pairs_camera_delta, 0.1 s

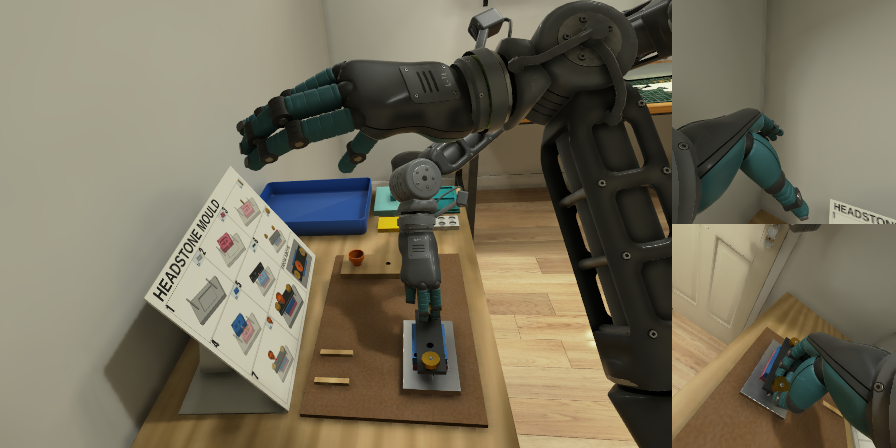R 163 146 739, 13 84 53, -13 55 -83, 20, tips 14 29 124, 25 64 126, 6 64 125, -10 43 56. L -27 -67 373, -70 42 58, 67 11 73, 96, tips 15 12 123, 21 -106 124, 4 -106 125, -13 -107 122. Camera 1435, -13 -84 -53

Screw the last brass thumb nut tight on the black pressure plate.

R: position x=-1 y=-1 z=+0 rotation rx=+0.1 ry=+1.0 rz=+0.8 grip=-15 thumb thumb_x=+3 thumb_y=+11 thumb_z=-3 index index_x=-2 index_y=-7 index_z=-2 middle middle_x=+0 middle_y=-5 middle_z=-2 ring ring_x=+0 ring_y=+0 ring_z=+0 | L: position x=+0 y=+0 z=+0 rotation rx=+0.0 ry=-0.1 rz=+0.0
